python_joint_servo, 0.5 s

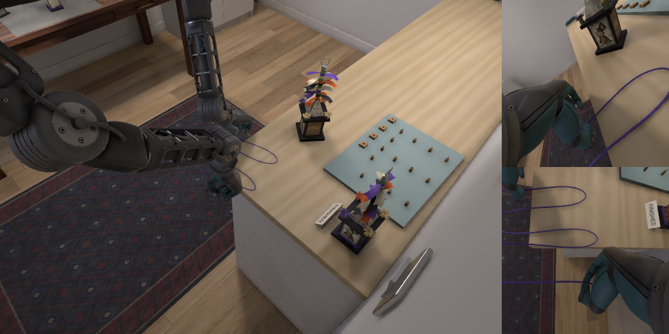R joints 32 -13 -117 50 43 -54 38, 171 103 847, -33 -50 -80, 45 66 -60, 0, tips 18 38 106, 19 50 107, 7 45 63, -11 43 55. L joints -38 17 -23 76 -36 -63 148, 24 345 796, -1 0 -100, 9 -100 0, 20, tips 17 -23 106, 17 -71 107, 6 -43 75, -10 -40 66. Torso joints 688. Base. Camera 601 -175 1612, -44 44 -79, 69 72 1
right.servo_j([0.561, -0.225, -2.045, 0.868, 0.757, -0.938, 0.655])
right.gripper.move(0.000)
right.move_thumb(0.018, 0.038, 0.106)
right.move_index(0.019, 0.050, 0.107)
right.move_middle(0.007, 0.045, 0.063)
right.move_ring(-0.011, 0.043, 0.055)
left.servo_j([-0.662, 0.289, -0.394, 1.326, -0.620, -1.106, 2.575])
left.gripper.move(0.020)
left.move_thumb(0.017, -0.023, 0.106)
left.move_index(0.017, -0.071, 0.107)
left.move_middle(0.006, -0.043, 0.075)
left.move_ring(-0.010, -0.040, 0.066)
torso.move(0.688)
base.move(0.000, 0.000, 0.000)

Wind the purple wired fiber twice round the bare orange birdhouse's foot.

right.servo_j([0.561, -0.224, -2.045, 0.870, 0.757, -0.938, 0.655])
right.move_thumb(0.019, 0.046, 0.101)
right.move_index(0.021, 0.041, 0.102)
left.servo_j([-0.661, 0.281, -0.397, 1.325, -0.627, -1.112, 2.576])
left.move_index(0.016, -0.071, 0.107)
